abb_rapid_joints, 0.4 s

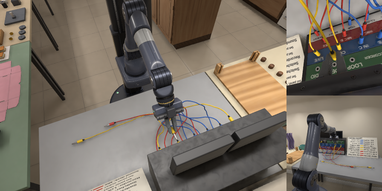R joints 4 30 69 2 46 -3, 671 -32 209, 57 -1 -82, 3 100 0, 13. Torso joints 387. Base. Camera 927 -212 886, -56 16 -82, 36 93 -6
MoveAbsJ [3.5,29.9,68.8,2.0,46.3,-2.9], vmax, fine, tool0;
g_MoveTo 12.5;
Set_torso [387.0];
Set_base [0.0,0.0,0.0];

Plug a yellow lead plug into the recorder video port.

MoveAbsJ [4.1,30.6,67.8,2.8,46.6,-4.3], vmax, fine, tool0;
g_MoveTo 0.1;
Set_base [0.1,0.0,0.0];
